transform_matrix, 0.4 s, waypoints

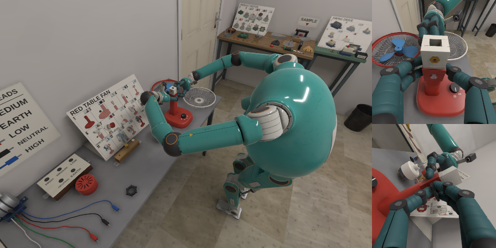R 574 13 171, 0 100 1, 42 0 91, 3, tips 0 -10 145, 12 6 146, -12 14 147. L 574 55 174, 0 -88 -48, -100 0 0, 30, tips 0 24 145, 12 -24 146, -12 -23 146. Base. Camera 88 746 796, 34 -61 -71, -86 -51 2
right matrix: -0.905 0.425 -0.002 0.574 -0.004 -0.004 1.000 0.013 0.425 0.905 0.006 0.171; gripper: 0.003; thumb: 0.000 -0.010 0.145; index: 0.012 0.006 0.146; middle: -0.012 0.014 0.147
left matrix: -0.002 -1.000 -0.001 0.574 -0.478 0.002 -0.879 0.055 0.879 -0.002 -0.478 0.174; gripper: 0.030; thumb: 0.000 0.024 0.145; index: 0.012 -0.024 0.146; middle: -0.012 -0.023 0.146
base: 0.000 0.000 0.000

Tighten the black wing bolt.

right matrix: -0.977 0.214 -0.003 0.574 -0.005 -0.008 1.000 0.013 0.214 0.977 0.009 0.169; gripper: 0.010; thumb: 0.000 -0.014 0.145; index: 0.012 0.009 0.147; middle: -0.012 0.018 0.147
left matrix: -0.002 -1.000 -0.003 0.575 -0.479 0.003 -0.878 0.055 0.878 0.000 -0.479 0.173; gripper: 0.037; thumb: 0.000 0.028 0.145; index: 0.012 -0.027 0.147; middle: -0.012 -0.027 0.146
